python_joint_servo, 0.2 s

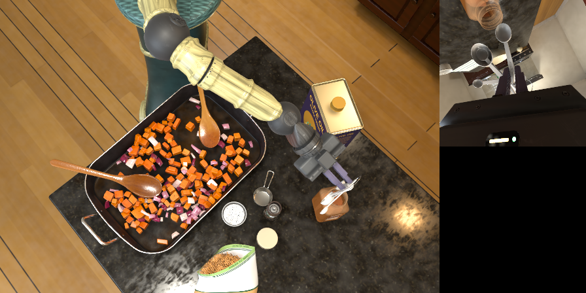R joints -11 68 55 74 51 -15 -82, 657 528 272, 52 72 -46, -69 67 27, 11. Torso joints 855. Camera 940 237 1239, -35 -1 -94, -5 100 1
arm.servo_j([-0.195, 1.179, 0.957, 1.292, 0.892, -0.259, -1.437])
arm.gripper.move(0.011)
torso.move(0.855)

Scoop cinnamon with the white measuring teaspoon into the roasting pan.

arm.servo_j([-0.205, 1.210, 0.965, 1.269, 0.755, -0.253, -1.487])
arm.gripper.move(0.000)
